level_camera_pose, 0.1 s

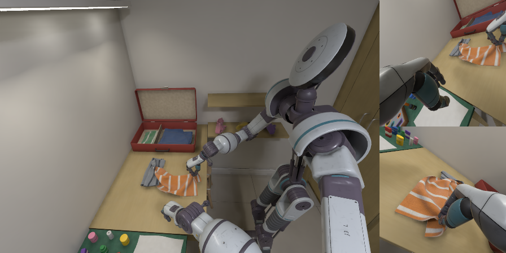R -26 993 860, -1 100 1, -100 -1 9, 0, tips 19 47 154, 27 60 154, 5 62 155. L -117 851 455, -7 100 6, 76 9 -64, 38, tips 22 -29 153, 30 -87 155, 6 -87 154. Base. Camera 1056, -3 56 83, 100 6 0
R493748465499600501400499509000t500500500i500500500m500500500 L471713364493600506576509436038t500500500i500500500m500500500 B500500500

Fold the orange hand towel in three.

R496751471t506532487i502483492m501489495
